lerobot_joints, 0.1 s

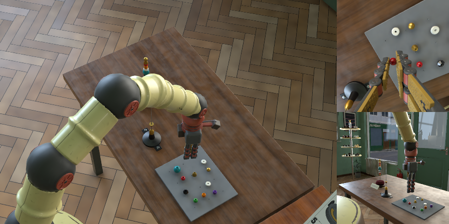R joints 11 29 28 84 1 38 -144, 636 -112 77, 0 0 -100, -73 -68 -1, 13. Torso joints 264. Camera -192 -575 1602, 49 33 -81, 58 -82 2
{"j1.pos": 10.7, "j2.pos": 29.1, "j3.pos": 28.2, "j4.pos": 84.1, "j5.pos": 0.5, "j6.pos": 37.9, "j7.pos": -144.3, "grip.pos": 10, "t1.pos": 264.0}

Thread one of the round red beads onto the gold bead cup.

{"j1.pos": 9.0, "j2.pos": 25.6, "j3.pos": 26.5, "j4.pos": 85.2, "j5.pos": 0.0, "j6.pos": 42.7, "j7.pos": -132.8, "grip.pos": 0, "t1.pos": 264.1}
